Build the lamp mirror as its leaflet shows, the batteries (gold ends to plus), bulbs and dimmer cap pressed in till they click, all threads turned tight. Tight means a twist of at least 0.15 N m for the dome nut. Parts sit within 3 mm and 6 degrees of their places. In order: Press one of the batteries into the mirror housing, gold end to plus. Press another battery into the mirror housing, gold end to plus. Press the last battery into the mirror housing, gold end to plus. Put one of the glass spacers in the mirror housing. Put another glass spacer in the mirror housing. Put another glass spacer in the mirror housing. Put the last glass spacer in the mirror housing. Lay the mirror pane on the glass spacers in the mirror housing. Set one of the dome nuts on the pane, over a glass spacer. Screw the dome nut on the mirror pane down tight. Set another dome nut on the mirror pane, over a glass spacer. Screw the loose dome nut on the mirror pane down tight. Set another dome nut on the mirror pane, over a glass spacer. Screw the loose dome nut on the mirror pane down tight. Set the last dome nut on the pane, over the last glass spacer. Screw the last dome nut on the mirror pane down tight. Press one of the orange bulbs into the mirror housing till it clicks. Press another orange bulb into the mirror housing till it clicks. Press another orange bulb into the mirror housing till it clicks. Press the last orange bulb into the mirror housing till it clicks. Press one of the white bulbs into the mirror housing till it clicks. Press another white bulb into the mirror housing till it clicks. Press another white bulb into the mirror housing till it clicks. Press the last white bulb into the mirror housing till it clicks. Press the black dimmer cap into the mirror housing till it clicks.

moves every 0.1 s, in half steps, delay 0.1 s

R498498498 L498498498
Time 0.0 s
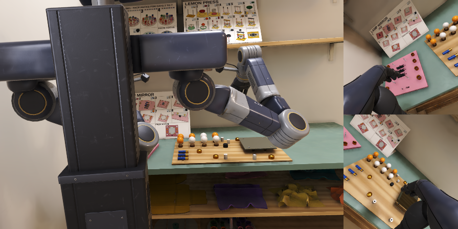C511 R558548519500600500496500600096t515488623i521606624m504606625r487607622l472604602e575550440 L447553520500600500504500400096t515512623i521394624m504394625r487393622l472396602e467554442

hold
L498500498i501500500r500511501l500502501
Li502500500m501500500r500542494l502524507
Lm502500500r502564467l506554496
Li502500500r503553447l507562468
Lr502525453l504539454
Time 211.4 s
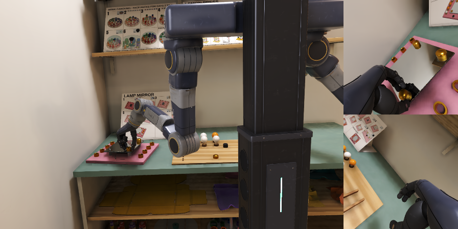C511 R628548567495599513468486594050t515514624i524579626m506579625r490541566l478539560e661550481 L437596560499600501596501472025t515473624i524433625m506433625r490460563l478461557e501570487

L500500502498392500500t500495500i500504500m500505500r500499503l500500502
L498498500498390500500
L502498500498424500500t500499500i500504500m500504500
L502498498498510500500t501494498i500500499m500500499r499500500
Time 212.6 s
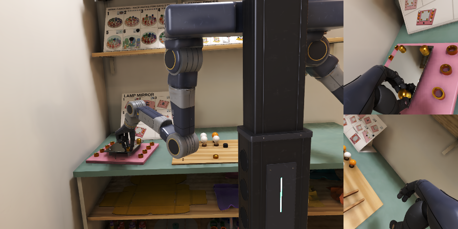C511 R628548567495599513468486594050t515514624i524579626m506579625r490541566l478539560e661550481 L438597560499600501551501414016t516468624i524438624m506437624r490460560l479460554e498570482

L498498500502610500500t499480493i498509497m500510496r500499497l500499498e436488527
L498498500502610500500t498482494i498508498m500509497l500499498
L498498500502610500500t498488496i499505499m500506498
L498498502502612500500t499496499i500502499m500502499r500501501l500500501
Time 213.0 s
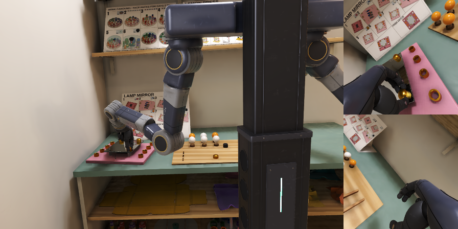C511 R628547567495599514468486594050t515514624i524579626m506579625r490541566l478539560e661550481 L438597560500600501481501402016t516468624i523438625m506438625r490459557l478459552e487568486

L498498500500590498500t500501500i500499500m500499500
L500496500500508498500t500501500i500498500m500497500
L502496500500430500500t499502500i500498500m500497500
L502498498500398500500m500498500
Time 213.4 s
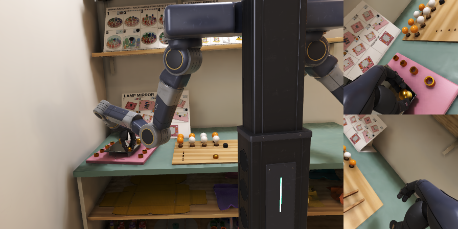C511 R628548568496599513468486594050t515514624i524579626m506579625r490541566l478539560e661550481 L437596560500600501452502412021t517472624i524436625m506436625r490460559l478459553e476563492

L502498498500392498500
L502498498500392500500t500499499
L502500500500392500500
L500500500500396500500e548508483
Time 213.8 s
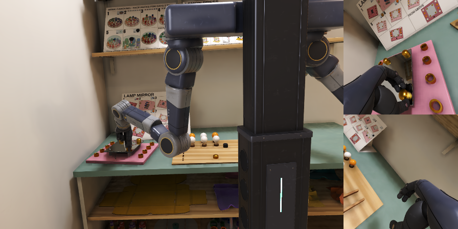C511 R628547567495599513468486594050t515514624i524579626m506579625r490541566l478539560e661550481 L438596560500600501530501405023t516472624i524435625m506435625r490460559l478459553e493570484

L498500500500398500500e539502504
L498500500500396500500e527498523
L500498500500394502500
L500500500498392500500
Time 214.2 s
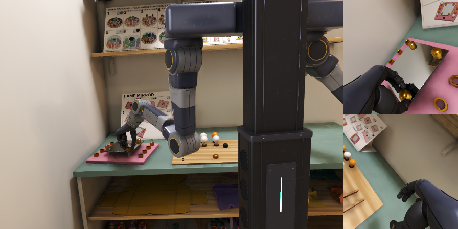C511 R628547567495599513468486594050t515514624i524579626m506579625r490541566l478539560e661550481 L438596560499600501588501453023t516472623i524435625m506435625r490460559l478459553e501570483

L498500500498390500500t499500501i500500501m501501501r500500507l501502506
L498498500498390500500t499498501i500503501m501503501
L500498500498394500500t500494499i499502499m500502499
L502498500498464500500t501482494i499508497m499508496r500499499l500500499
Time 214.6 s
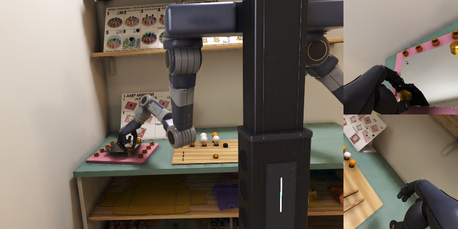C511 R628548568495599513468486594050t515514624i524579626m506579625r490541566l478539560e661550481 L437596560499600500591501541021t515472624i524437625m506436625r490460565l479461559e499565504

L500498498498552500500t503474491i498511496m499511495r500500497
L500498496500596500500t503475491m500512495l501500497
L500498496500608502500i498512496r500500497l501499498
L498498498500608502500t500475490i498513495m500512495r500500497l501499498
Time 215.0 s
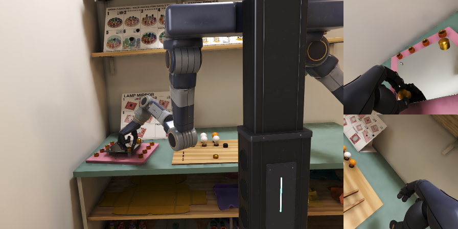C511 R628547567495599513468486594050t515514624i524579626m506579625r490541566l478539560e661550481 L438597560499600500600501495016t517468624i523437625m506438624r490460562l479461556e500568494

L498498498500606500500t499478492i498512496m500511496l500500498
L498498500502604500500t498480493m500510496r500500497l500500498e491504469
L498498500502602500500t498481493i499510497m500509496l500500498e474502483
L498498500502602500500t498483494i499509498m500508497r500499498l500499498e456498501
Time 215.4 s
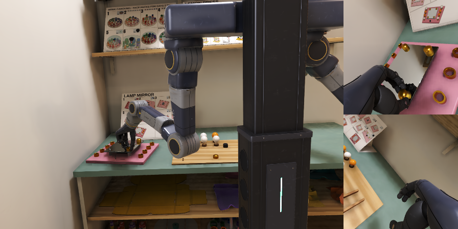C511 R628548567495599513468486594050t515514624i524579626m506579625r490541566l478539560e661550481 L438597560499600501566501425016t517469624i523437625m506438625r491460559l479460554e501571482

L498498500500606500500t498485495i499508498m500507497r499499498l500499498
L498498500500610500500t498486495i499507498
L498498500502612500500t498488496i499506498m500506497
L498498500502610500500t499494498i499503499m500503499
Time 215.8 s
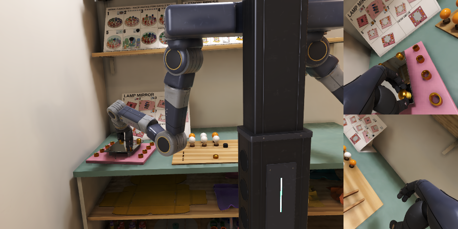C511 R628547567495599513468486594050t515514624i524579626m506579625r490541566l478539560e661550482 L438597560500600501491501400017t516470624i524438625m506438625r490459557l479459552e490569486

L498498500500610498500t500499500i500499500m500499500r501500501l500500501e404454544
L498496498500582498500t500501500i500498500m500498500
L498496498500536498500t499501500i500496500m500496500
Lt499501500
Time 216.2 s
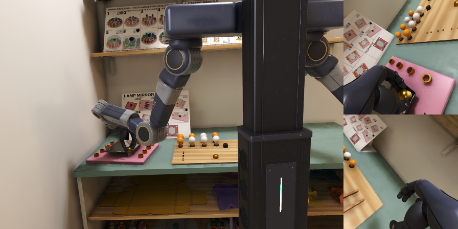C511 R628547568496599513468486594050t515514624i524579626m506579625r490541566l478539560e661550481 L437596560501600502431502427021t517472624i524436625m506436625r491459558l478459553e472561494

hold
L502498498500500500500t500501500
hold
L500500498500490500500
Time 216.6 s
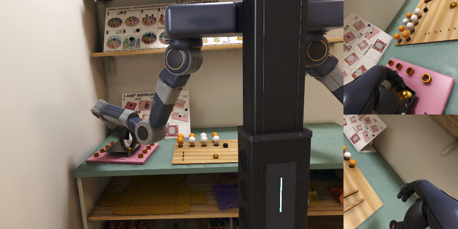C511 R628547567495599513468486594050t515514624i524579626m506579625r490541566l478539560e661550481 L437596560501600502430502428024t516473624i524434625m506434625r491459558l478459553e471561495

L502500498500450500500
L502500498500410500500m500499500r500500502l500501501
L502498498500394500500l501502503
L502496498500392500500t499500500r499501502
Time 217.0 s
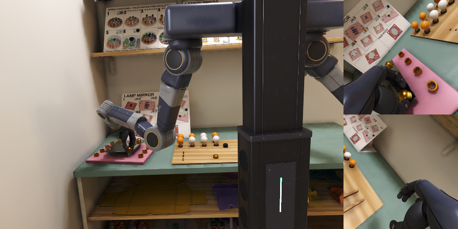C511 R628547567496599513468486594050t515514624i524579626m506579625r490541566l478539560e661550481 L437596560500600502470502405025t516473624i524434625m506434625r491459559l478460553e480565490

L502498498500392500500i500499500r499500502l501502503
L500500500500394500500r499500502l500500502
L500500500500398500500r500500502l500500502e549506485
L500498500500400502500r500500502l500500502e539502504
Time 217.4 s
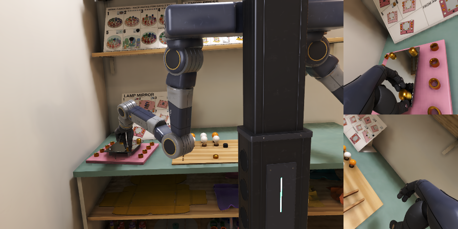C511 R628547567495599513468486594050t515514624i524579626m506579625r490541566l478539560e661550482 L438596560500600501549501413026t515473624i524433625m506433625r490460561l479461557e496570482

L500498500500398502500r500500502e527500523
L500500500500396500500r500500502l500500502
L500500500498394500500r500500502
L498500500498392500500t500499500m500501500r500500502
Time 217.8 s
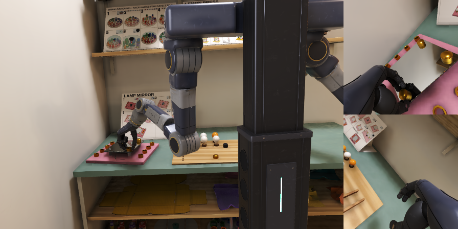C511 R628548567495599513468486594050t515514624i524579626m506579625r490541566l478539560e661550482 L437596560499600501598501482026t515473624i524433625m506433625r490460564l479461559e501570489

L500500502498390500500t500496500i500503500m500504500r500500502
L502498500498396500500
L502498500498466500500t500501500
L500500500498552500500t501498499i500499500m499500500
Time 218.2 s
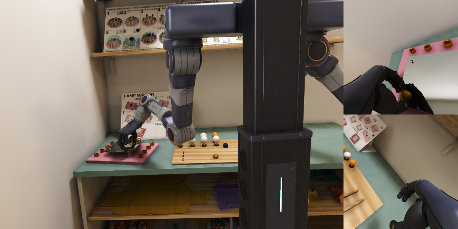C511 R628548568495599513468486594050t515514624i524579626m506579625r490541566l478539560e661550481 L437596560498600500591502540022t515472624i524436625m506436625r490460566l479461559e500565503

L500500496498598498500t501487497i499504499m500506498r500500498l500499499
L502498496498610500500t502476492i499509497m499510495r500500497l501500497
L500498498500608500500t503471489i498512496m500513494
L498498498500606500500r500500497l501499497
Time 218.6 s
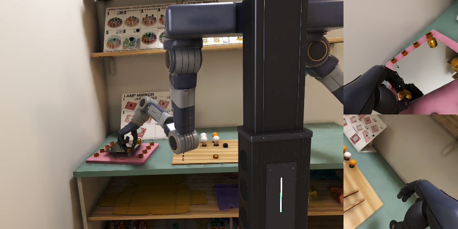C511 R628547567495599514468486594050t515514624i524579626m506579625r490541566l478539560e661550481 L438597560499600500597501475017t516468624i524436624m506437624r490460564l479461558e501570490

L498496500502604500500t501474490i498512497m500513495r500500497l501499497e490502465
L498496500502604500500t500475490e474500481
L498496500502604500500m500512495r500500497l500500498e458496498
L500498500502606500500t499478492i499510497m500511496l500500498
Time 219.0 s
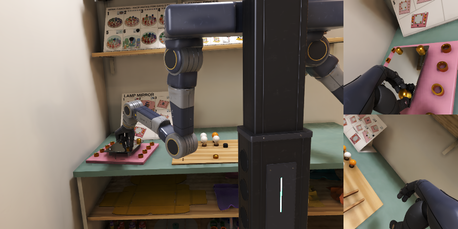C511 R628547567495599513468486594050t515514624i524579626m506579625r490541566l478539560e661550481 L438597560500600501542501409016t517468624i523437625m506438625r490460560l479460554e497570482

L500498500502610500500t498481494i499507498m500508497r500499497l500500498
L500498502500612500500t498485495i499506498m500506497r500500498
L500498502500610500500t499493498i499503499m500503499r500500499
L500498500500610500500t500499500i500499500m500499500r500500501l500500501
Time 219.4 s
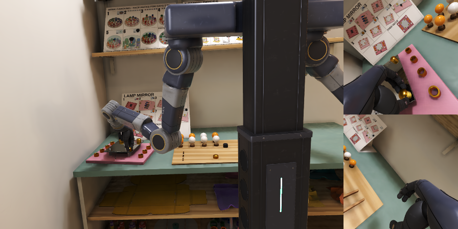C511 R628547567495599514468486594050t515514624i524579626m506579625r490541566l478539560e661550481 L437597560500600501471501404017t518469624i524437625m506438625r490460558l479460552e485567488

L502496500502554500500t499501500i500498500m500498500e452478519
L502498500500464498500t496501500m500499500r500500504l500500503
L504498498500408498500t497493498i500503499m500503499r500500506l500501506
L504498498500392500500t498484496i499507499m500506498r500500503l500500503
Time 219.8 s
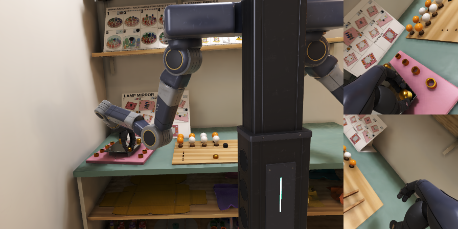C511 R628547568496599513468486594050t515514624i524579626m506579625r490541566l478539560e661550481 L437596560501600501460502408021t517472624i524435625m506437625r491460560l479460554e477564491

L502498498500418500500t501475492i498511497m500510496r499499499l500499500
L500498500502464500500t504473490i498512496m500513495l501499498
Lt507475491i498511496r500500497l501499498
L498496500500498502500t508478493i499508498m499511496r500499497l500499498
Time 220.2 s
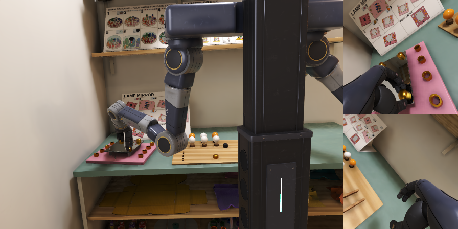C511 R628547567495599513468486594050t515514624i524579626m506579625r490541566l478539560e661550481 L438597560500600502505502400016t512469624i524438625m507438625r490459561l479460556e490569485

Lt508473489i498511496m499513494l500500498
Lt508471489i498512496m499514494r500499497l500500498
L500498500500520500500t508471488l500499498
L500498500500550500500r500499498l500499498
